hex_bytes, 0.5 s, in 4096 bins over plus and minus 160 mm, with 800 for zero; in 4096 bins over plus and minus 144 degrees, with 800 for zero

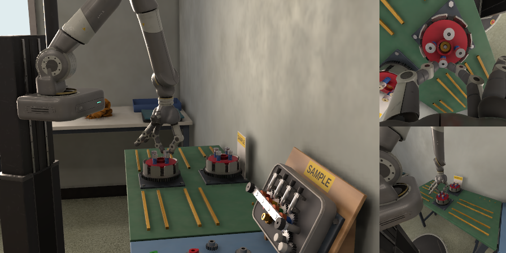R -93 470 1718, 0 100 0, -87 0 49, 18, tips 0 -21 176, 30 123 158, 0 21 178, -30 125 157. Base. Camera 594, 0 22 98, 100 1 0

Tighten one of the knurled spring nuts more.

7FC7F8803803800A79FFF8008C27AA80079F8538006E07798007A2846800800800
